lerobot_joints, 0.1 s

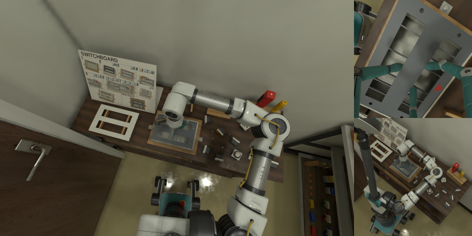R joints 117 22 -91 99 -79 91 -95, 511 37 58, -1 1 -100, 99 -15 -1, 48, tips 0 -29 198, 27 16 199, -27 16 199. Torso joints 157. Base. Camera 273 1 861, 36 3 -93, 9 -100 0
{"j1.pos": 117.0, "j2.pos": 22.3, "j3.pos": -90.8, "j4.pos": 99.1, "j5.pos": -78.8, "j6.pos": 91.3, "j7.pos": -94.6, "grip.pos": 28, "thumb_x.pos": 0.0, "thumb_y.pos": -28.6, "thumb_z.pos": 198.3, "index_x.pos": 26.9, "index_y.pos": 16.4, "index_z.pos": 199.1, "middle_x.pos": -27.3, "middle_y.pos": 16.2, "middle_z.pos": 199.1, "t1.pos": 156.9, "forward.pos": 0.0, "left.pos": 0.0, "turn_left.pos": 0.0}

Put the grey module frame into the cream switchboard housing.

{"j1.pos": 116.7, "j2.pos": 22.6, "j3.pos": -91.1, "j4.pos": 98.9, "j5.pos": -79.2, "j6.pos": 91.5, "j7.pos": -95.2, "grip.pos": 19, "thumb_x.pos": 0.0, "thumb_y.pos": -3.2, "thumb_z.pos": 190.5, "index_x.pos": -7.4, "index_y.pos": -4.0, "index_z.pos": 185.5, "middle_x.pos": 7.5, "middle_y.pos": -4.6, "middle_z.pos": 186.3, "t1.pos": 156.8, "forward.pos": 0.0, "left.pos": 0.0, "turn_left.pos": 0.0}
